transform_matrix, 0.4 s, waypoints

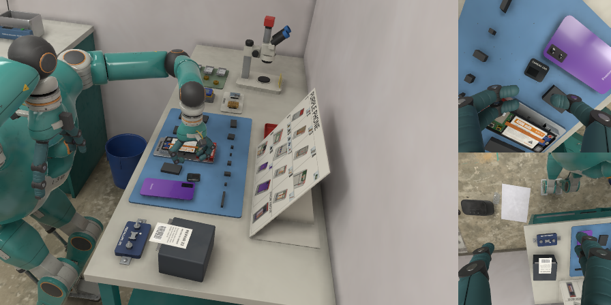R 308 -251 275, 0 0 -100, 0 100 0, 126, tips 0 -75 146, 12 74 147, -12 74 147. L 503 103 57, 1 1 -100, -82 -57 -1, 43, tips 0 31 130, 12 -30 131, -12 -30 131. Base. Camera 694 -777 782, -7 79 -60, 98 15 9
right matrix: -1.000 0.002 0.000 0.308 0.002 1.000 0.001 -0.251 0.000 0.001 -1.000 0.275; gripper: 0.126; thumb: 0.000 -0.075 0.146; index: 0.012 0.074 0.147; middle: -0.012 0.074 0.147
left matrix: 0.572 -0.820 0.009 0.503 -0.820 -0.572 0.013 0.103 -0.005 -0.015 -1.000 0.057; gripper: 0.043; thumb: 0.000 0.031 0.130; index: 0.012 -0.030 0.131; middle: -0.012 -0.030 0.131
base: 0.000 0.000 0.000

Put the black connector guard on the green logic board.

right matrix: -1.000 0.001 0.000 0.308 0.001 1.000 0.001 -0.251 0.000 0.001 -1.000 0.275
left matrix: 0.300 -0.954 0.012 0.514 -0.954 -0.300 0.011 0.081 -0.007 -0.015 -1.000 0.044; middle: -0.012 -0.029 0.131
